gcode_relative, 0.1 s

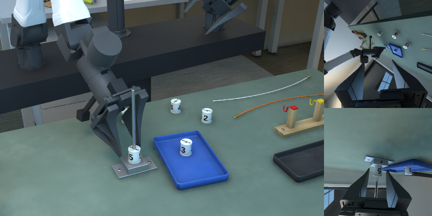R 477 -230 42, 77 14 -62, -18 98 0, 46. L 266 83 197, 34 -84 -43, 51 54 -67, 75. Camera 1138 -552 555, -74 45 -50, 51 86 1

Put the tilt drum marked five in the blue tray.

T1 G91 G1 X4.3 Y0.7 Z-1.9 A0.3 B-1.4 C-0.1 S40.0
